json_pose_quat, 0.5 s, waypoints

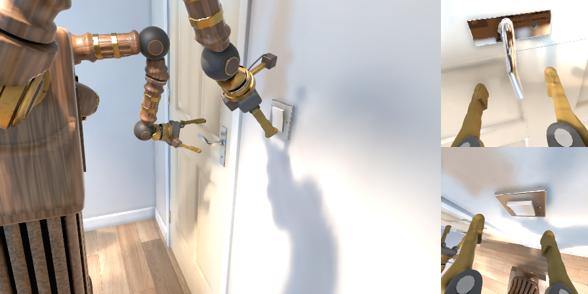R 535 -148 1208, 71 36 -61, 0 -86 -50, 100. L 541 258 1024, 98 -2 -17, -18 -11 -98, 100. Camera 151 -730 1373, 41 84 -35, 91 -42 5
{"right": {"position": [0.535, -0.148, 1.208], "rotation": [0.241, -0.891, 0.099, -0.371], "gripper": 0.100}, "left": {"position": [0.541, 0.258, 1.024], "rotation": [0.422, -0.568, 0.514, -0.484], "gripper": 0.100}}

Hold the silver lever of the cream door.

{"right": {"position": [0.547, -0.148, 1.208], "gripper": 0.047}, "left": {"position": [0.546, 0.258, 1.019], "gripper": 0.047}}
